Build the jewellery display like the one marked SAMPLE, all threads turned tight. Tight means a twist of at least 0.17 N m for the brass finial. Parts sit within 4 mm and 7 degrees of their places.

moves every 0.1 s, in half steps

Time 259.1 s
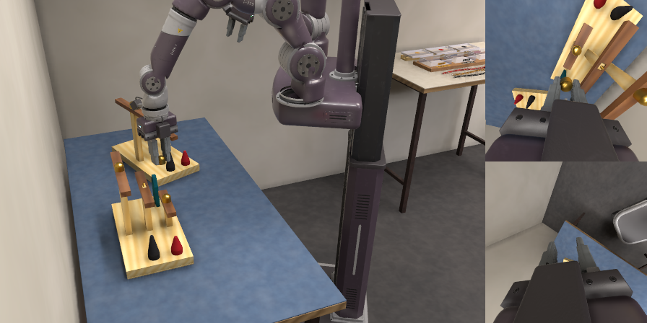C528 R489621728476594524582533453040e539520678 L438657550500600501421500439024e480545559

L492486451500444500500
L490486451498444501500
L490484451497442499500
L491488453499444498500
L493496457500450500500
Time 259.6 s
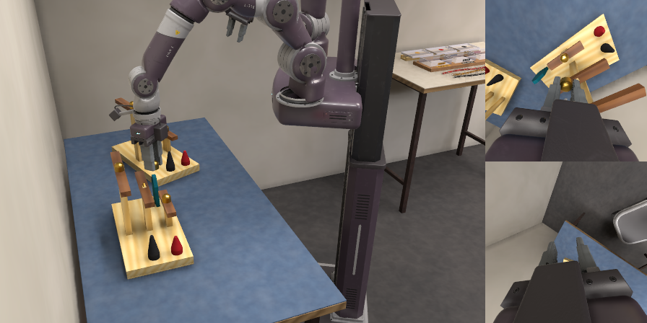C528 R489621728476594524582533453040e539520678 L435654538500600501461501408024e480546553

L496506462498458501500
L498516472498468501500
L499522483500480500500
L501526493500490500500
L502520499
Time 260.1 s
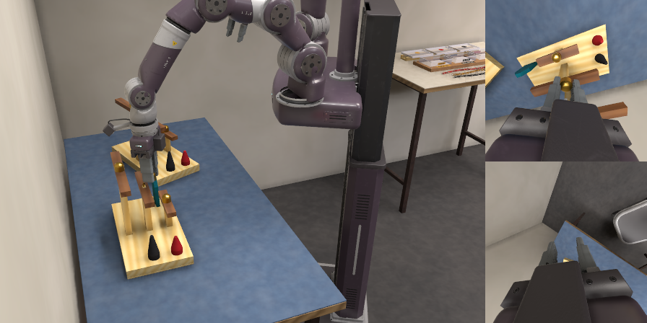C528 R489620728476594524582533453040e539520678 L434660532501600501482501402024e478550548

L503510501
L503502501
L503500501
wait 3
L502498499
hold
hold
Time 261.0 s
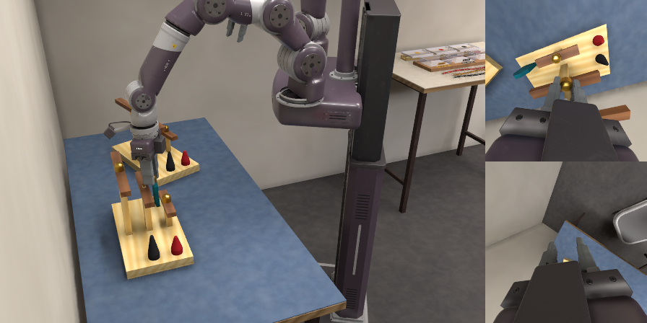C528 R489620728476594524582533453040e539520678 L434661532500600501482501402024e477552548

hold
hold
hold
L502498504
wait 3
L496498502
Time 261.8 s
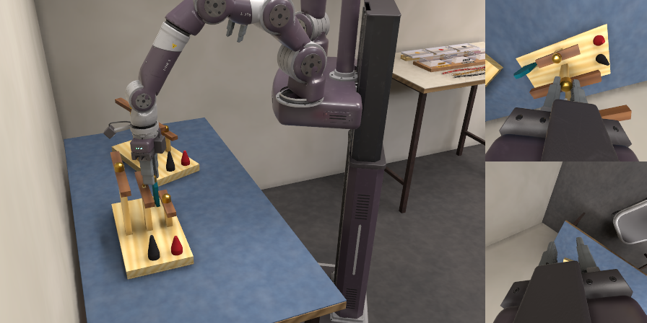C528 R489620728476594524582533453040e539520678 L434661533500600501482501402024e477552548

L491500504
L485500505499500503500
L481502507
L482502509
L484502508
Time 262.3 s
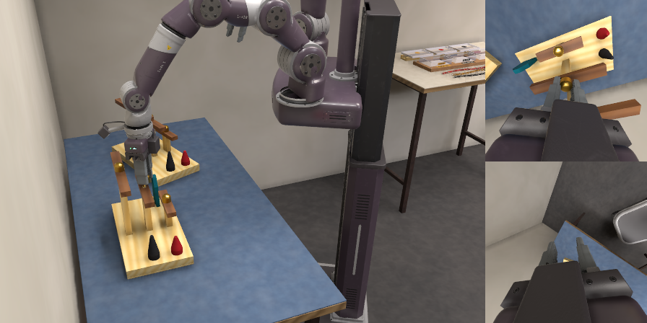C528 R489620728476594524582533453040e539520678 L429662534499600500482500402024e475554549

L490500502
L498500501
hold
hold
hold
L500498500
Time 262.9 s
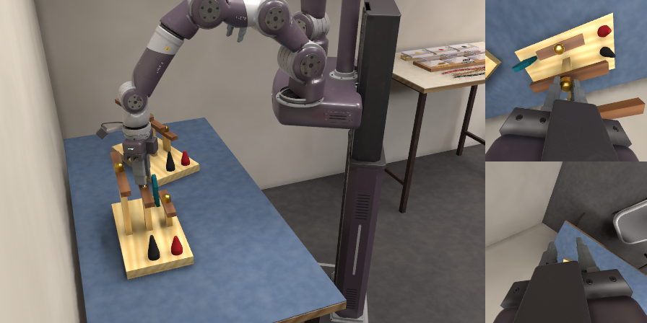C528 R489620728476594524582533453040e539520677 L428662535499600500482500402024e474555550

hold
hold
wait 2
L504498498
L503502496
L501506497
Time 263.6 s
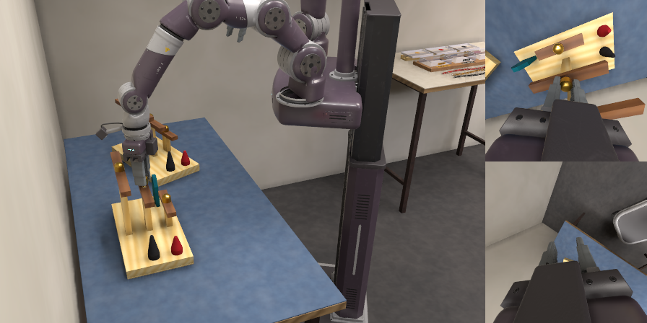C528 R489620728476594524582533453040e539520677 L428663534499600500482500402024e474555549

L502508499
L503508501
L503508501
L503498501
hold
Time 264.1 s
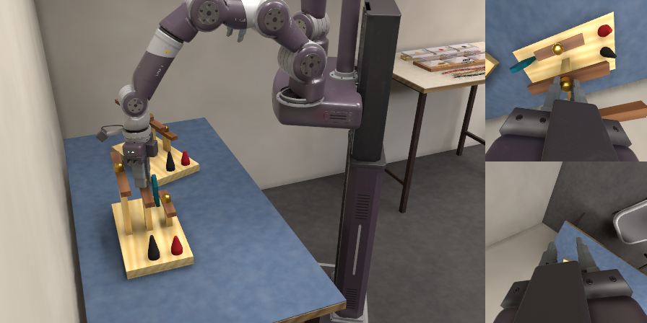C528 R489621728476594524582533453040e539520678 L428664534499600500482500402024e473556549

hold
hold
hold
hold
L503498501500548500500
L503498501500598500500
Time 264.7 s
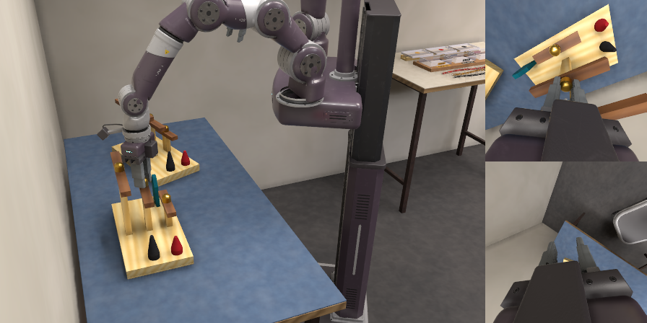C528 R489620728476594524582533453040e539520677 L428664534499600500459500409024e473556549

L503498501500618500500
L503498501500618500500
L502498499500620500500
L502498499500622500500
L502498499498622501500
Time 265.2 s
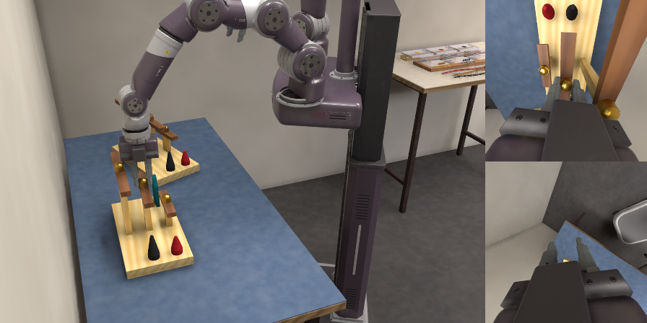C528 R489620728476594524582533453040e539520677 L428664534499600501400499494024e473556549

L502498499498620501500
L502498499500620500500
L502498499500622500500
L502498499500622500500
L502498499498620501500
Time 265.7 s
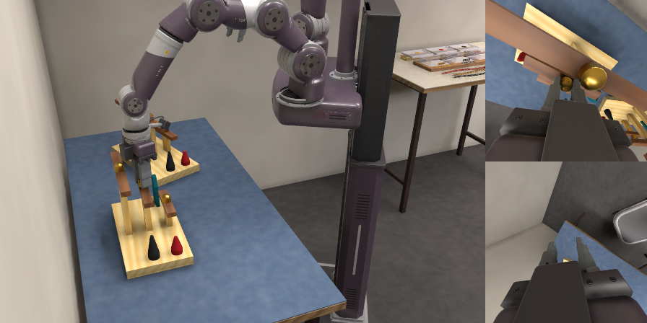C528 R489620728476594524582533453040e539520677 L428664534500600501449499586024e473556549

L502498499498620501500
L502498499498620501500
L502498499498620501500
L502498499498622501500
L501498497498620501500
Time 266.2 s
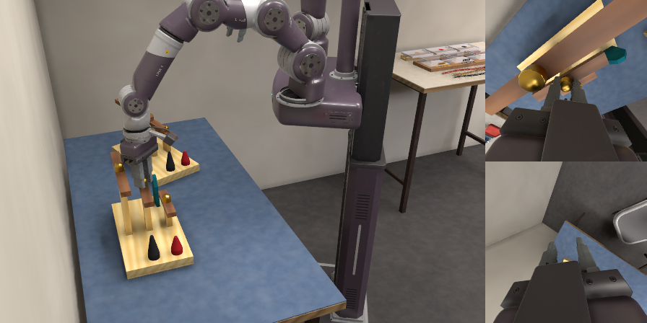C528 R489620728476594524582533453040e539520677 L429664534499600500554500584024e473556549

L501498497498620501500
L501498497498620501500
L500498500498622501500
L500498500498622501500
L500498500498620501500
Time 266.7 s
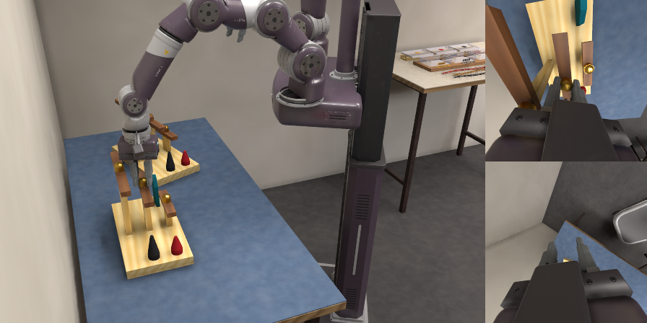C528 R489620728476594524582533453040e539520677 L428664534499600500600501490024e473556549

L500498500499620503500
L502498499499612503500
L502498499501572502500
L500498500500528500500
hold
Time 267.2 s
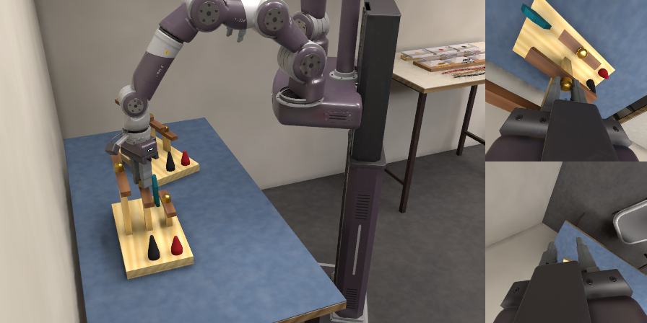C528 R489620728476594524582533453040e539520677 L428664534499600500573501432024e473556549

L503498501
L503498501500500500510
hold
L503498501500492500500
L503498501500452500500
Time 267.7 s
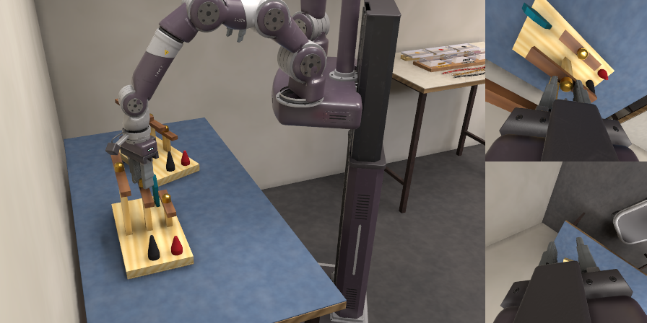C528 R489620728476594524582533453040e539520677 L428664534499600500577501436034e473556549

L502498499500408500500
L502498499501386502500
L503498501501380502500
L503498501500380500500
L503498501500380500500
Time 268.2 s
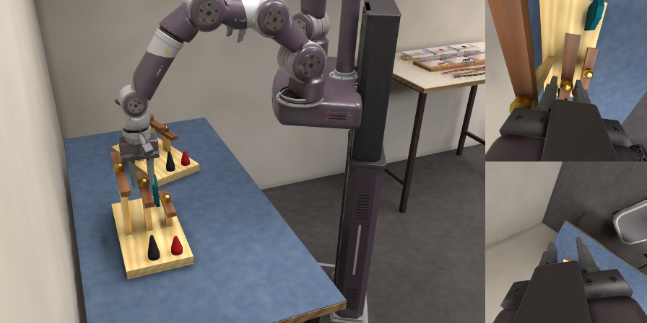C528 R489620728476594524582533453040e539520677 L428664534499600500594501535034e473556549

L502498499500380500500
L502498499502380499500
L503498501502380499500
L503498501500380500500
L503498501500380500500
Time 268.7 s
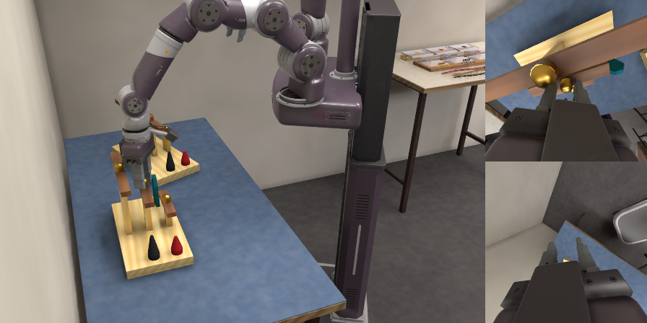C528 R489620728476594524582533453040e539520677 L428664534499600500512500599034e473556549

L503498501501380502500
L502498499501380502500
L502498499500380500500
L501498502500380500500
L501498502500380500500
